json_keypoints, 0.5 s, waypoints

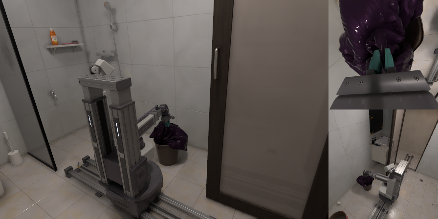R 569 38 407, 6 -15 -99, -100 0 -6, 12. Base. Camera -798 -859 1228, 77 52 -37, 54 -84 -5
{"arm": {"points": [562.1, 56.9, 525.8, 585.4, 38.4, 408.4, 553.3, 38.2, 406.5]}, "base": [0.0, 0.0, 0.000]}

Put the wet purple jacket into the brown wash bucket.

{"arm": {"points": [561.7, 57.6, 469.5, 582.5, 38.5, 352.1, 555.7, 38.4, 350.4]}}
